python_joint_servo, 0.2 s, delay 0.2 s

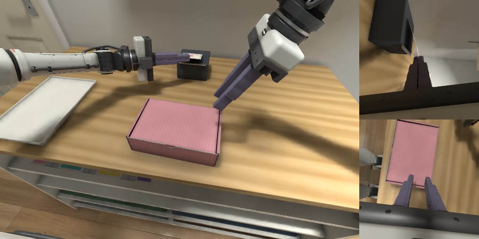R joints 104 34 -85 98 -66 78 -23, 448 -30 136, 1 42 -91, 100 -3 0, 29. L joints 92 40 -114 71 29 36 -17, 678 87 110, 47 -88 -11, 21 -1 98, 0. Torso joints 216. Base. Head 10 48. Camera 148 14 384, 66 12 -74, 17 -98 0
right.servo_j([1.824, 0.597, -1.487, 1.718, -1.160, 1.358, -0.393])
right.gripper.move(0.029)
left.servo_j([1.608, 0.703, -1.993, 1.231, 0.511, 0.624, -0.302])
left.gripper.move(0.000)
torso.move(0.216)
base.move(0.000, 0.000, 0.000)
head.move(0.174, 0.836)

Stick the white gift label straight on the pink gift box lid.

right.servo_j([1.821, 0.598, -1.489, 1.721, -1.163, 1.354, -0.393])
left.servo_j([1.713, 0.931, -2.001, 1.636, 0.507, 0.454, -0.344])
torso.move(0.218)
head.move(0.172, 0.833)
